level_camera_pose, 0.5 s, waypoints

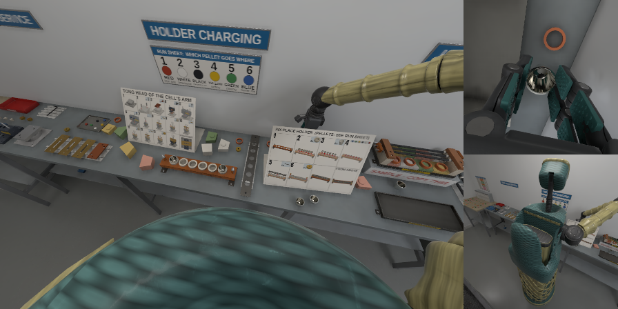R 375 658 592, 1 100 -1, 21 1 98, 33. Base. Camera 1635, 0 81 59, 100 0 0
R594665398501600499521501598033 B500500500

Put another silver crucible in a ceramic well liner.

R545662403501600499521501598030
